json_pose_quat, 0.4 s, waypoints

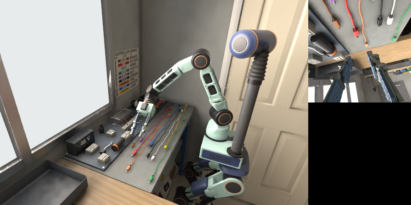R 446 278 121, -1 77 -64, -100 -1 0, 40. Base. Camera 47 1017 678, 35 -85 -40, -92 -39 3
{"arm": {"position": [0.446, 0.278, 0.121], "rotation": [0.301, -0.643, 0.636, 0.302], "gripper": 0.040}, "base": [0.000, 0.000, 0.000]}

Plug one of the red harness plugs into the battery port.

{"arm": {"position": [0.446, 0.278, 0.092]}}
